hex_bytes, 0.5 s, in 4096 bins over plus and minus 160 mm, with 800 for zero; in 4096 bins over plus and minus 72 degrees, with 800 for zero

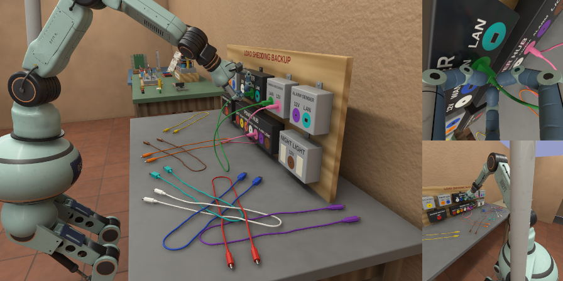R 108 213 1009, 66 71 24, -71 70 -11, 15, tips 0 -16 131, 13 7 132, -13 7 132. Base. Camera 424, -1 35 93, 100 4 0

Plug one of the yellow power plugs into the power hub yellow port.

7DF79765681680E804CFF8007FE8087FF8017FB7F48018007FC800800
